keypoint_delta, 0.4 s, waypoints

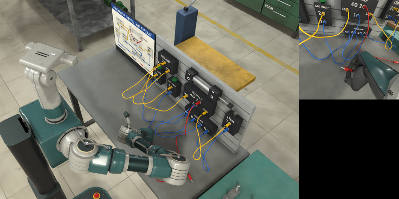R -22 1230 857, -8 90 42, 98 0 20, 0, tips 17 35 106, 18 56 108, 7 45 62, -10 44 55, -22 42 50. Base. Camera 1277, 0 74 67, 100 0 0

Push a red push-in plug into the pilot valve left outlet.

R542434524548500505539500490t501512494i503488493m500500501r500500500l501500500 B500500500
